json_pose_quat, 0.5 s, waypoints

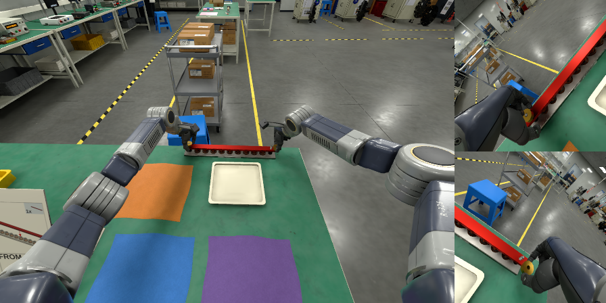R 723 -204 72, 0 0 -100, 100 -2 0, 13, tips 15 28 125, 15 66 125, 7 45 62, -10 43 56, -22 42 51. L 750 157 57, 0 0 -100, -94 34 0, 23, tips 15 -21 124, 15 -74 125, 6 -43 74, -10 -40 66, -22 -39 59. Base. Head 0 43. Camera 118 0 611, 73 0 -68, 0 -100 0
{"right": {"position": [0.723, -0.204, 0.072], "rotation": [0.003, -0.715, -0.699, 0.000], "gripper": 0.013, "thumb": [0.015, 0.028, 0.125], "index": [0.015, 0.066, 0.125], "middle": [0.007, 0.045, 0.062], "ring": [-0.010, 0.043, 0.056], "little": [-0.022, 0.042, 0.051]}, "left": {"position": [0.750, 0.157, 0.057], "rotation": [0.001, -0.576, 0.818, 0.000], "gripper": 0.023, "thumb": [0.015, -0.021, 0.124], "index": [0.015, -0.074, 0.125], "middle": [0.006, -0.043, 0.074], "ring": [-0.010, -0.040, 0.066], "little": [-0.022, -0.039, 0.059]}, "base": [0.000, 0.000, 0.000], "head": [0.000, 0.749]}

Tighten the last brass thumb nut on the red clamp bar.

{"right": {"position": [0.726, -0.203, 0.073], "gripper": 0.000, "thumb": [0.017, 0.037, 0.122], "index": [0.017, 0.057, 0.123], "middle": [0.007, 0.045, 0.063], "ring": [-0.010, 0.043, 0.055], "little": [-0.021, 0.042, 0.051]}, "left": {"position": [0.750, 0.157, 0.056], "gripper": 0.022, "index": [0.015, -0.072, 0.125], "little": [-0.021, -0.039, 0.058]}, "head": [0.002, 0.750]}
